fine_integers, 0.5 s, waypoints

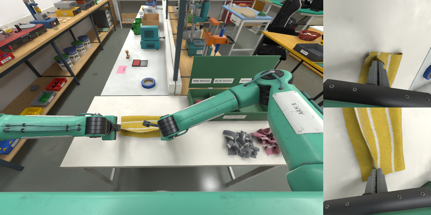R 488 -14 45, 47 5 -88, 88 0 47, 2. L 489 237 48, 48 -6 -88, 88 1 48, 2. Base. Head 0 49. Camera 134 1 631, 66 0 -75, 0 -100 0
48840,-1390,4509,19515,19792,5481,197,48854,23650,4794,19200,19194,4314,162,0,0,0,-13,8488

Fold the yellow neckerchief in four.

47545,-1348,3054,19513,19792,5478,502,46708,23755,3423,19192,19188,4329,0,-3,23,1,-13,8406
